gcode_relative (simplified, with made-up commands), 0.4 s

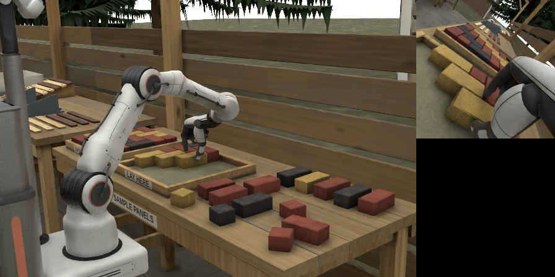R 643 336 69, 0 29 -96, -2 96 29, 37, tips 21 26 176, 21 107 178, 9 62 105, -14 57 94, -31 55 85. Base. Camera -466 -1337 630, 56 79 -25, 81 -59 -3

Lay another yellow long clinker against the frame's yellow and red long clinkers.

G91 G1 X2.0 Y-7.2 Z23.9 A-3.1 B-0.1 C-0.8 S33.2
M100 (index) 0.1 1.3 0.0
